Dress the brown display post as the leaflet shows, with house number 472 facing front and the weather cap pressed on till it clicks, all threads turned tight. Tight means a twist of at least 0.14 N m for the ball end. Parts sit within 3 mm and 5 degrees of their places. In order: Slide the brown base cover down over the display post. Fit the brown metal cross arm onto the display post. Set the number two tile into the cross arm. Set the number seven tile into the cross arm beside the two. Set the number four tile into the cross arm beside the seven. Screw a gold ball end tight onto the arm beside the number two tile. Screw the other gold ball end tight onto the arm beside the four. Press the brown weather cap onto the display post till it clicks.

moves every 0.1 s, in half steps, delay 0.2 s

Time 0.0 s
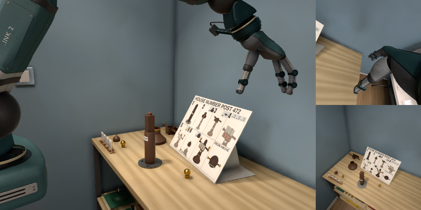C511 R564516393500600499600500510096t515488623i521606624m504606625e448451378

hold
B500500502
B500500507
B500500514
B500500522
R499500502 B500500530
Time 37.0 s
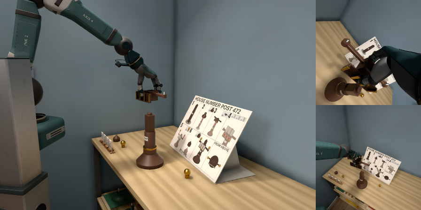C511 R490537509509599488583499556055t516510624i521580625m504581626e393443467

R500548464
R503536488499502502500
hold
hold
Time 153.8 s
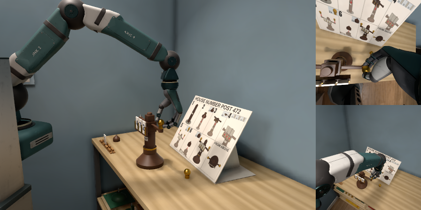C511 R503558474442581509580559488018t510529624i524559624m507565625e431462452

R498502499499502502500
R496502498499514502500t512530488m499482492
R497502496499526502500
R497502496501536503500
R495502496501540503500
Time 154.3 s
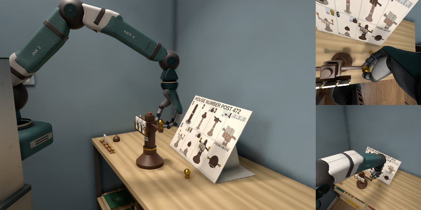C511 R503558474443581513579559483018t510529624i524559624m507565625e431462452

R495502496501536503500t514530488
R496502498501528503500
R498502499501516503500
hold
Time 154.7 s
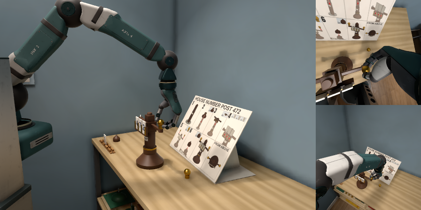C511 R503558473448581527573559464018t510529624i524559624m508565625e429460451

R497502501t516530488
hold
Rt513523492i498492497m498486494
Rt504508498i499497499m499495498
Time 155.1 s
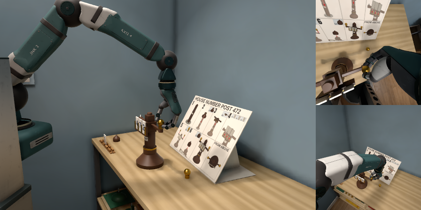C511 R503558473449581530571559461018t510529624i524559624m508565625e429460451

Rt500499500i500501500m500501500
Rt500497500i500503500m500503500
Rt500496500i500505500m501506501
R499500502499500502500t503496500i500508500m500506500
R500500500t504498500m499502500
Rt504500500
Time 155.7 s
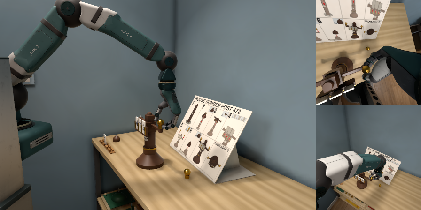C511 R503559473449580530570559461024t510526624i524563625m508568625e429460451

Ri500501501
Rt502501501
hold
hold
hold
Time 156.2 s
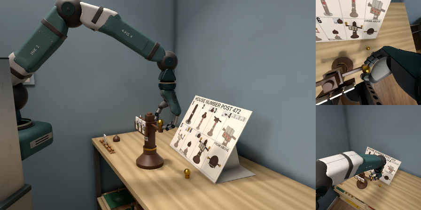C511 R503559473448580530570560461030t515524624i524569626m507570625e430460451

R500474500t500498500i500502500m500501501
R504452500500496500500
R527448500500470500500
R550462498500442500500
R570482498500422500500
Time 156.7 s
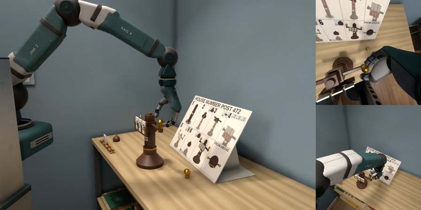C511 R503554473448580529571560462032t515523625i524570626m507571626e428459451

R573494500500414500500
R569502500500410500500
R564506500500410500500
R555512497500408500500
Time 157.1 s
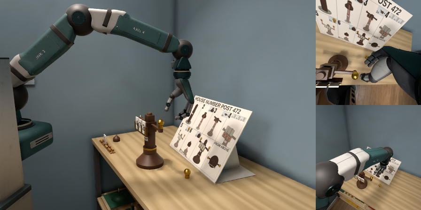C511 R516548472440580500580560501033t515522625i524571626m507571626e438469453

R546518498500408500500
R533526496500408500500
R524532496500410500500
R515540496501410498500
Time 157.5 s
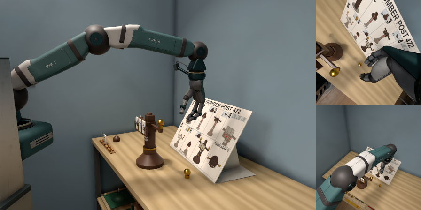C511 R528551470453580463563560550033t515522625i524571626m507571626e449484455

R507546495501410498500
R496554494500408500500
R488560492500408500500
R481566489500408500500
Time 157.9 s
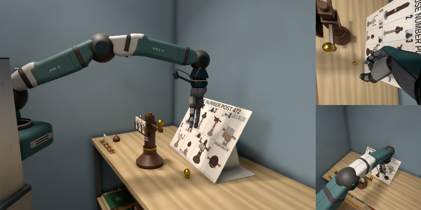C511 R533559468486580442520560578033t515522625i524571626m507571626e452489457

R477568487500410500500
R476572486500410500500
R477574484500410500500
R477578482500410500500
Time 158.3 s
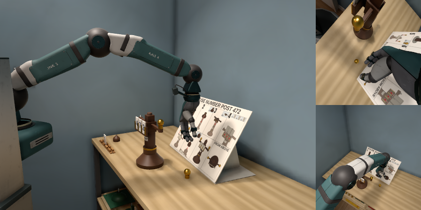C511 R531573466525580445468560573033t515522625i524571626m507571626e449484457

R481578484500414500500
R487572489500440500500
R494558495500470500500
R496534498500488500500
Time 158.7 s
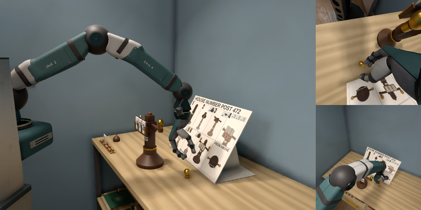C511 R528589464553580471430561539033t515522625i524571626m507571626e448482456

hold
hold
hold
R501516498
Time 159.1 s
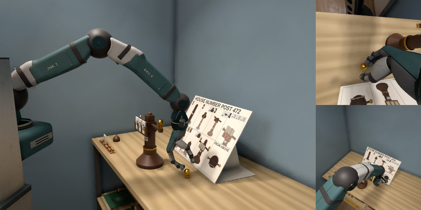C511 R527597464557580479426561528033t515522625i524571626m507571626e450485456

R501532498
R500540500
R500536500
R498524499
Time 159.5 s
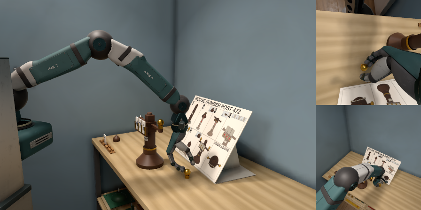C511 R527600463557580479426561528033t515522625i524571626m507571626e451487456

hold
hold
hold
Rt500507500i500494500m500494500
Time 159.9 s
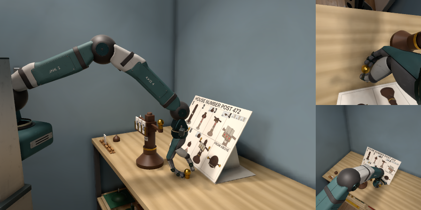C511 R527605463557580479426561528033t515522625i524571626m507571626e453490456

hold
Rt500506500i500494500m500494500
Rt500501500i500494500m500494500
Ri500494499m500498499
Ri500494500
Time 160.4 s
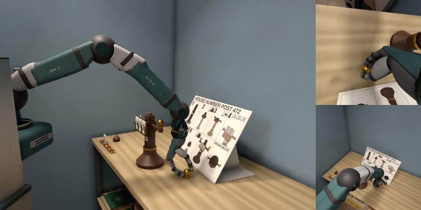C511 R527605463557580479426561528023t515527625i524566626m507566626e452490456

Rt501505499i500498500m499497499
Rt501511498i499497499m499495499
Rt501511497
Rt501511497i499495498m500495498
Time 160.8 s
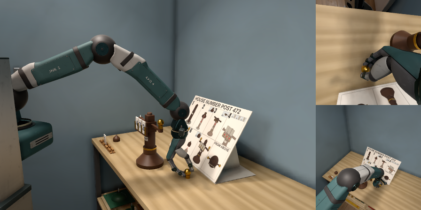C511 R527605463557580479426561528020t515526625i524561626m507563625e453490456

hold
Ri499494498m500494498
hold
R501496498t501511497
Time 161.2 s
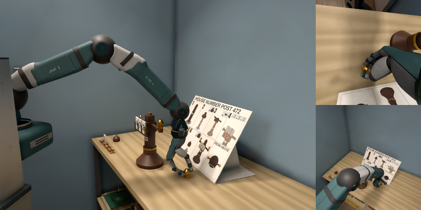C511 R527605463557580479426561528018t515529624i524561626m506562626e452490456

R506476496
R512450493i499494498
R528418484i499493498m500494497
R539394479500498500500t501511497m500493497
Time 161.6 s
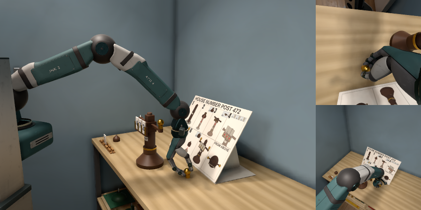C511 R527604463557580479426560528017t515529624i524561626m506562626e452489456

R536378482500494500500t501513497i498492498
R521374493500490500500
R498374513500486500500
R475376533500482500500
